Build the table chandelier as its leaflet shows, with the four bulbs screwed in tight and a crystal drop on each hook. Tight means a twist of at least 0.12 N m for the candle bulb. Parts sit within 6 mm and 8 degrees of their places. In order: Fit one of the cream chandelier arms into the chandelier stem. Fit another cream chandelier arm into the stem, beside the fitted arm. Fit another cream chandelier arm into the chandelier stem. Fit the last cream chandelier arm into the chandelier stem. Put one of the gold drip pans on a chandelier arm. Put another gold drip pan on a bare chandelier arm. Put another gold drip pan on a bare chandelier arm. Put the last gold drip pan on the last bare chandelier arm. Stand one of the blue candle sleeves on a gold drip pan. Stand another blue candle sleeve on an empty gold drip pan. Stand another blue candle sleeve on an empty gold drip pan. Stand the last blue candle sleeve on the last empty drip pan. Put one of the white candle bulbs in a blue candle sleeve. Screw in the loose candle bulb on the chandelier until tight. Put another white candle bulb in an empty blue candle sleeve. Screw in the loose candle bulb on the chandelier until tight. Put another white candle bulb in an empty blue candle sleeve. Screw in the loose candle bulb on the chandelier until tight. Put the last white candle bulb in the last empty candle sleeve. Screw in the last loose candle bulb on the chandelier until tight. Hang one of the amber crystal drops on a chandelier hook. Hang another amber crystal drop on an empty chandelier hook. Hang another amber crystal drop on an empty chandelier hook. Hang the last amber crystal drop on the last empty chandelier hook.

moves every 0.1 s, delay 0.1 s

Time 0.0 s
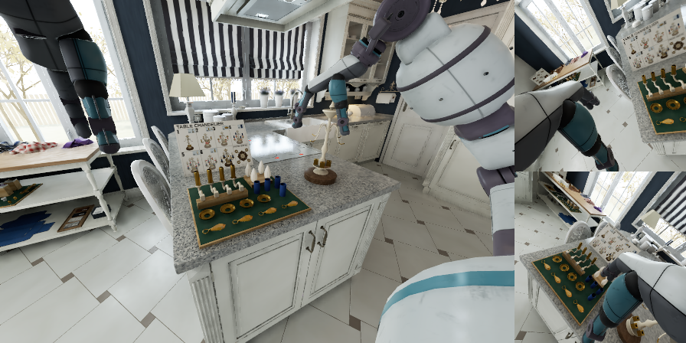C525 R539523375499600499430500571119t521486652i530630654m506630655e637544327 L432515320500600500571500429119t521514652i530370654m506370654e371486221 E454526

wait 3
R500501500e502497498 L500501500e499498500
Re504495496 Le499496499
Re505493495 Le499495499
R500501500e505493494 Le499496499
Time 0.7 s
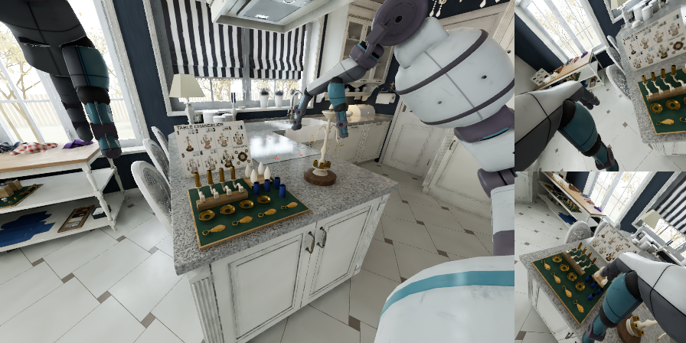C525 R539526375500600499430500571119t521486652i530630654m506630655e637545326 L432517321500600500571500429119t521514652i530370654m506370654e371487221 E454526

Re505492494 Le499494499
Re506491493 Le499493499
Re507490492 L500501500e498491499
Re508488491 Le498491499
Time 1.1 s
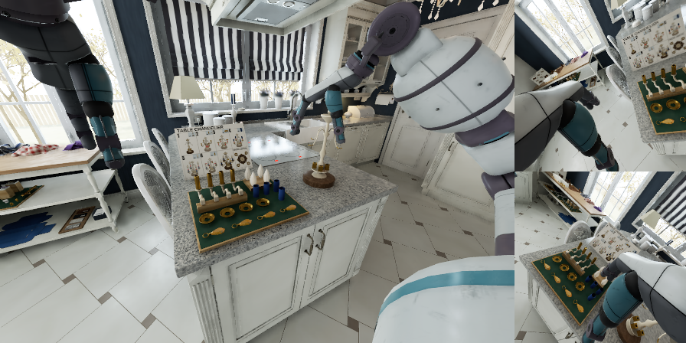C525 R538531376500600499430500571119t521486652i530630654m506630655e639546324 L431522321500600500571500429119t521514652i530370654m506370654e369489222 E454526

Re508487490 Le498489499
Re508486490 Le498490499
Re508485489 Le499488498
R500502500e508485490 Le499489499
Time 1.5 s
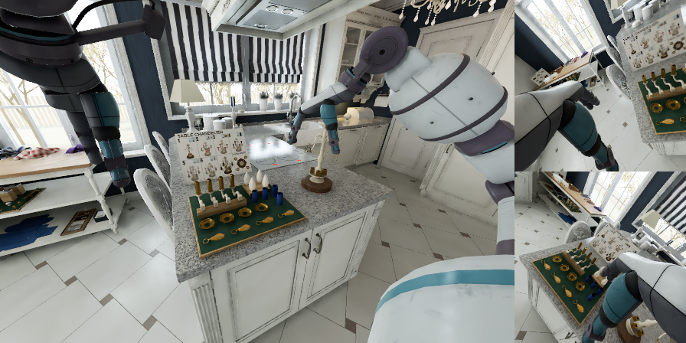C525 R537540378500600499430500571119t521486652i530630654m506630655e640550322 L430531323500600500571500429119t522514652i530370654m506370654e367493223 E454526

Re508485490 Le499487499
Re508483489 Le499486499
Re508482489 L500501500e499486498
Re508482490 L500502500e499487498
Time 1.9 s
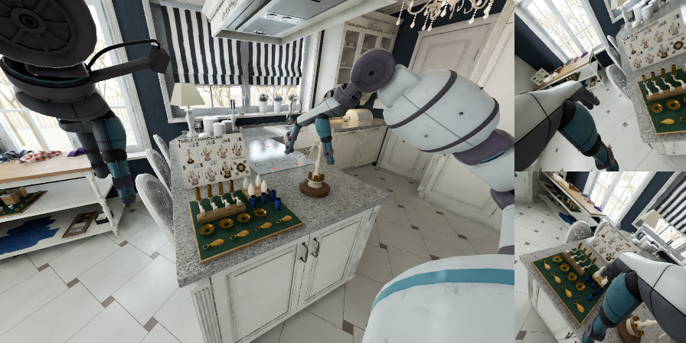C525 R535548379500600499430500571119t521486652i530630654m506630655e642551319 L428540324500600500571500429119t522514652i530370654m506370654e365496224 E454526

Re507483491 Le499487498
Re507483491 Le500486498
Re506483492 Le500486498
Re507481491 Le500486498
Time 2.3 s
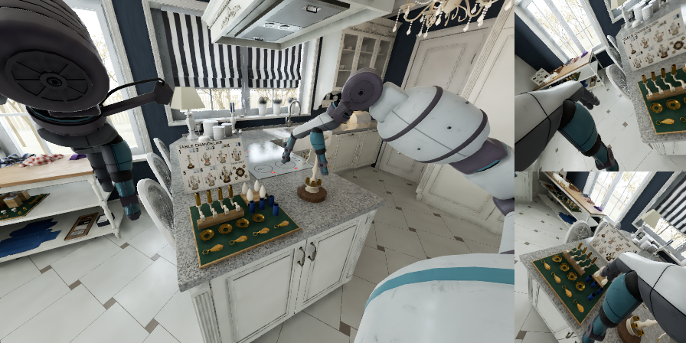C525 R533558381500600499430500571119t521486652i530630654m506630655e642554317 L426549327500600500571500429119t521514652i530370654m506370654e363500225 E454526

R500500500500500500500e507479491 Le501484497
Re507479492 Le502484497
Re506481493 Le502485497
Re507479492 Le503483496
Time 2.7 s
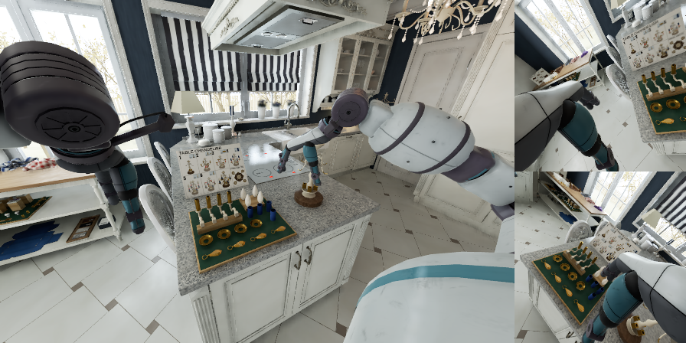C525 R529570385500600499430501572119t521486652i530630654m506630655e641558318 L422561330500600500571500429119t521514652i530370654m506370654e361506228 E454526

Re507478493 Le505482496
Re507478494 Le506482495
R500499500e507477494 L501500499e507480494
Re506478495 Le508481494
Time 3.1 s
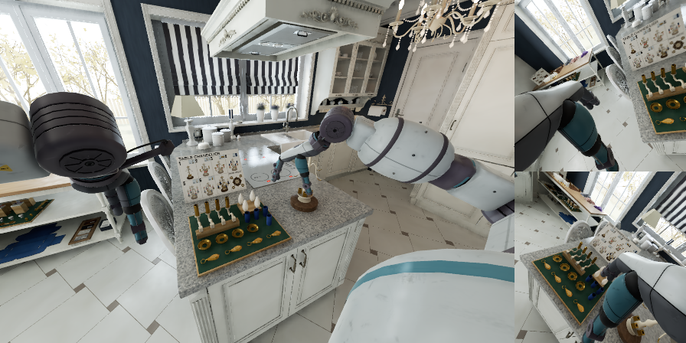C525 R525581389500600499430501572119t521486652i530630654m506630655e639559320 L418572334500600500571500429119t521514652i530370654m506370654e359509230 E454526

Re505482496 Le507485495
R500499500e504486497 L500499500e507488495
Re504489498 Le506490495
Re504490498 Le507489495
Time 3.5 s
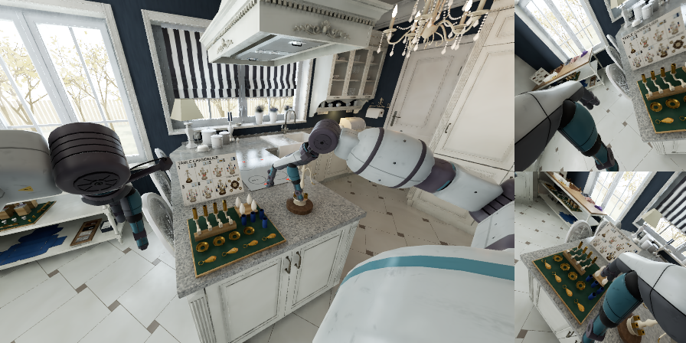C525 R520588394500600499430500572119t521486652i530630654m506630655e636561323 L413579339500600500571500429119t522514652i530370654m506370654e357511233 E454526

R501500499
Re502494498 L500499500e504494497
L500498500e504494497
R499496500
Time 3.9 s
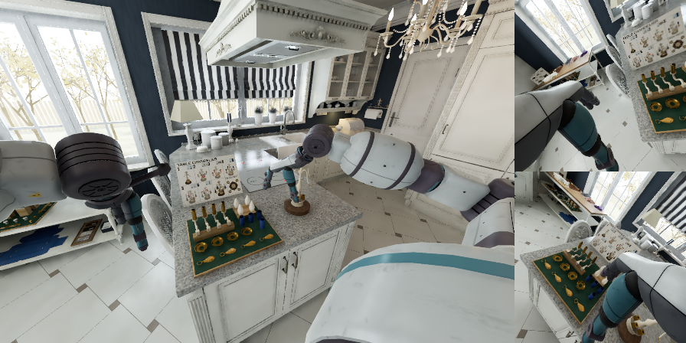C525 R518592397500600499430500572119t521486652i530630654m506630655e635561326 L411583342500600500571500429119t522514652i530370654m506370654e356512234 E454526

hold
R500500500
hold
hold
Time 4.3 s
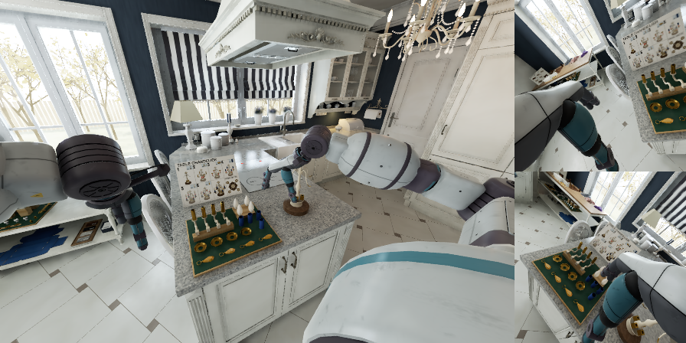C525 R518592397500600499430501572119t521486652i530630654m506630655e634561326 L411583342500600500571500429119t521514652i530370654m506370654e356512235 E454526

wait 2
B500499499
B501497498
B503493496
B505490494
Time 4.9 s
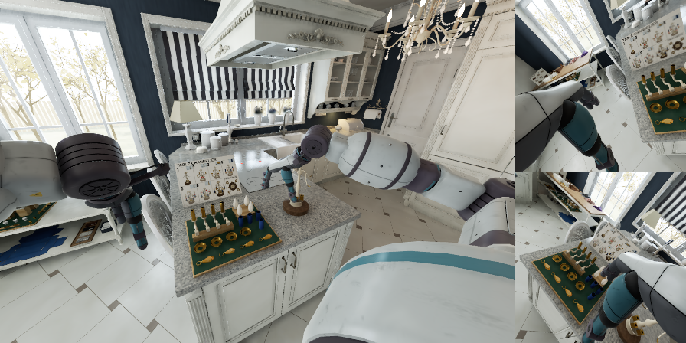C525 R518592397500600499430501572119t521486652i530630654m506630655e635561327 L411583342500600500571500429119t521514652i530370654m506370654e356512236 E454526

B506486492
B507483491
B509480489
B510477487
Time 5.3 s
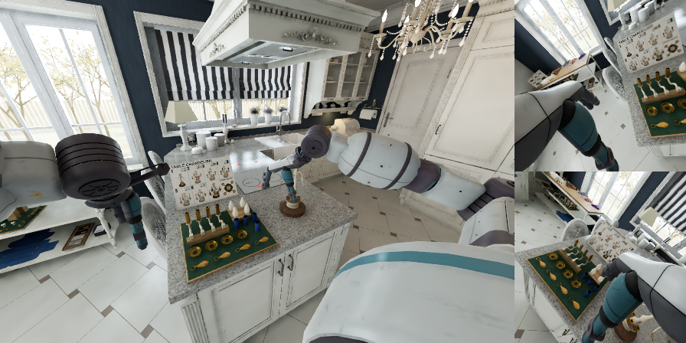C525 R518592397500600499430500572119t521486652i530630654m506630655e634561326 L411583342500600500571500429119t521514652i530370654m506370654e356512235 E454526

B511474485
B512471484
B513469482
B514467481
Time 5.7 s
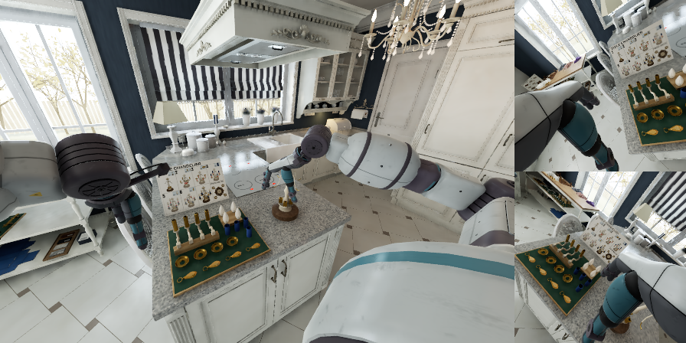C525 R518592397500600499430500572119t521486652i530630654m506630655e634561326 L411583342500600500571500429119t521514652i530370654m506370654e356512235 E454526

B515465480
B516463479
B516461478
B516460477
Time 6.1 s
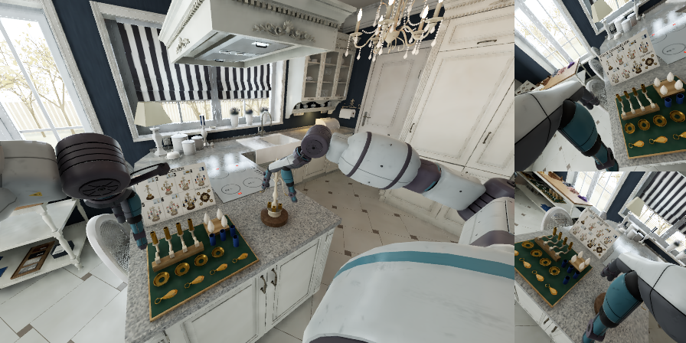C525 R518592397500600499430500572119t521486652i530630654m506630655e636561327 L411583342500600500571500429119t521514652i530370654m506370654e357512238 E454526

B517459477
B518458476
B518457476
B518457475
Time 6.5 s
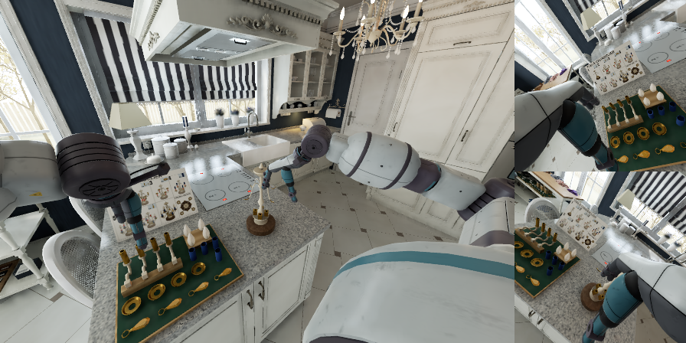C525 R518592397500600499430500572119t521486652i530630654m506630655e636561327 L411583342500600500571500429119t521514652i530370654m506370654e357512238 E454526

B518457476
B518458476
B517458476
B517459476
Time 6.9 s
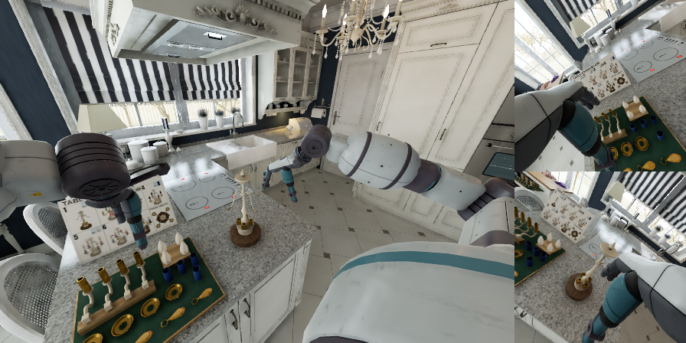C525 R518592397500600499430500572119t521486652i530630654m506630655e634561326 L411583342500600500571500429119t522514652i530370654m506370654e356512235 E454526

B516460477
B516461478
B516463479
B515465480
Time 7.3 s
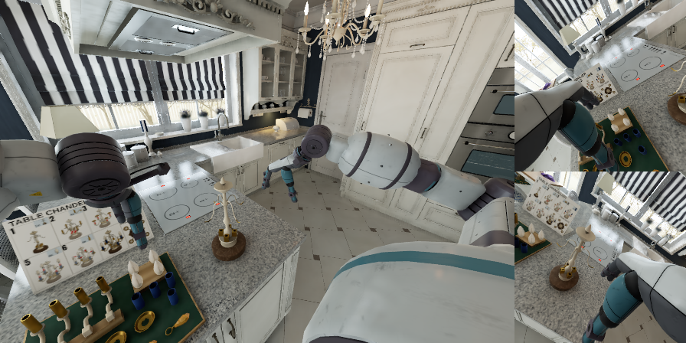C525 R517592397500600499430500572119t521486652i530630654m506630655e634561326 L411583342500600500571500429119t522514652i530370654m506370654e356512235 E454526

B514467481
B513469482
B512471484
B511474486
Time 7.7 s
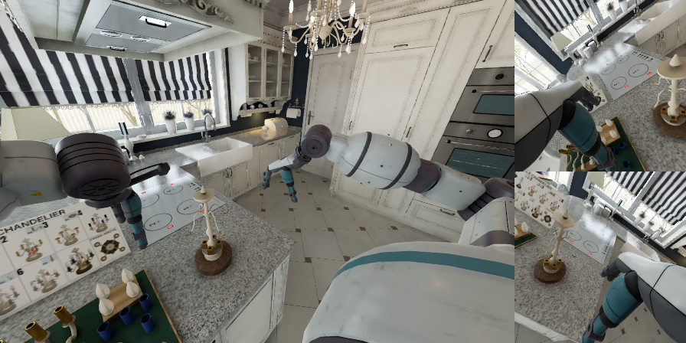C525 R518592397500600499430500572119t521486652i530630654m506630655e635561327 L411583342500600500571500429119t522514652i530370654m506370654e357512237 E454526

B510477487
B508480488
B507484490
B506487493
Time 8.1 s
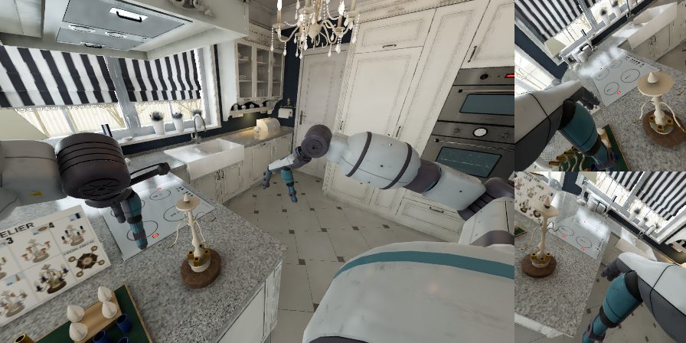C525 R518592397500600499430501572119t521486652i530630654m506630655e635561326 L411583342500600500571500429119t522514652i530370654m506370654e356512236 E454526

B505490494
B503493496
hold
hold
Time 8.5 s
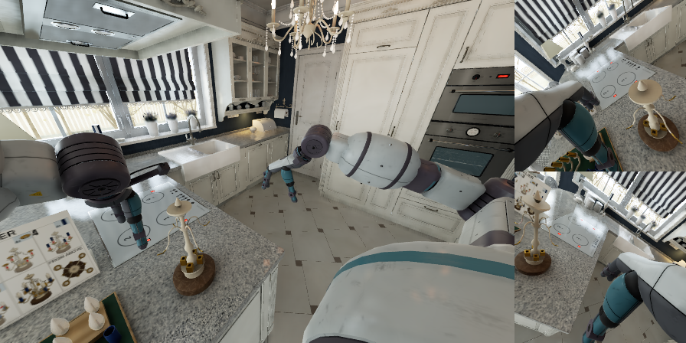C525 R517592397500600499430501572119t521486652i530630654m506630655e634561326 L411583342500600500571500429119t522514652i530370654m506370654e356512234 E454526

hold
hold
hold
hold
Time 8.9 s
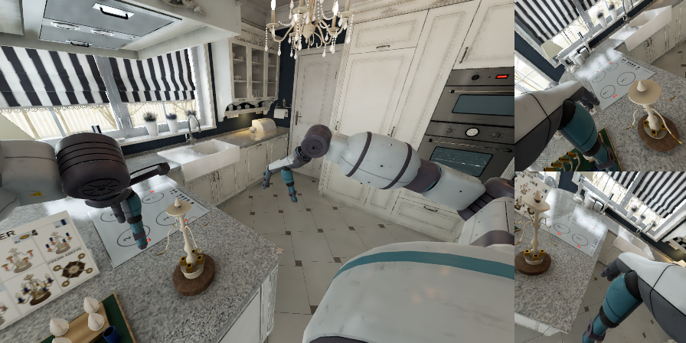C525 R518592397500600499430500572119t521486652i530630654m506630655e634561327 L411583342500600500571500429119t521514652i530370654m506370654e356512235 E454526

L495503491
L488507479
L479511465
L474513456
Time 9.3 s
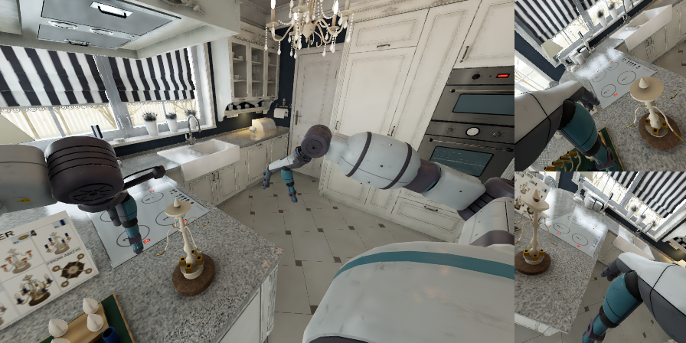C525 R517592397500600499430500572119t521486652i530630654m506630655e634561326 L407585337500600500571500429119t522514652i530370654m506370654e352514227 E454526

L470515448
L468517445e482513436
L467518443e485514431
L467518443499499499500e489516429
